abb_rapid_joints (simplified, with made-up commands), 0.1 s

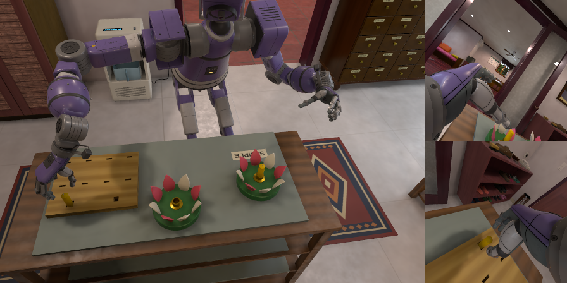R joints 104 93 -78 94 -127 70 -100, 441 -618 823, 1 0 -100, 36 -93 0, 49, tips 15 14 124, 24 78 125, 6 79 125, -10 41 66. L joints 13 26 34 128 108 -43 11, 436 254 946, 40 -91 -12, -86 -33 -38, 96, tips 15 12 123, 21 -106 124, 4 -106 125, -13 -107 122. Torso joints 298. Base. Camera 1055 -346 1612, -63 23 -74, 30 95 3
T_ROB_R: MoveAbsJ [103.6,92.7,-78.5,94.2,-126.5,70.3,-99.8], v10, fine, tool0;
T_ROB_R: g_MoveTo 48.9;
T_ROB_R: Set_thumb [15.0,14.4,124.0];
T_ROB_R: Set_index [23.6,78.0,124.9];
T_ROB_R: Set_middle [5.7,78.8,125.1];
T_ROB_R: Set_ring [-9.9,40.6,66.1];
T_ROB_L: MoveAbsJ [13.4,26.4,34.3,128.3,107.6,-42.7,11.1], v10, fine, tool0;
T_ROB_L: g_MoveTo 96.0;
T_ROB_L: Set_thumb [15.0,12.0,123.1];
T_ROB_L: Set_index [21.1,-105.7,124.2];
T_ROB_L: Set_middle [4.0,-106.2,125.3];
T_ROB_L: Set_ring [-12.6,-106.9,121.5];
Set_torso [298.3];
Set_base [0.0,0.0,0.0];

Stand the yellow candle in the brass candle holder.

T_ROB_R: MoveAbsJ [103.4,92.5,-78.6,94.1,-126.8,70.5,-99.3], v30, fine, tool0;
T_ROB_R: g_MoveTo 48.7;
T_ROB_R: Set_thumb [15.1,14.5,124.0];
T_ROB_R: Set_index [23.6,78.1,124.9];
T_ROB_R: Set_middle [5.8,78.8,125.0];
T_ROB_R: Set_ring [-9.9,40.6,66.2];
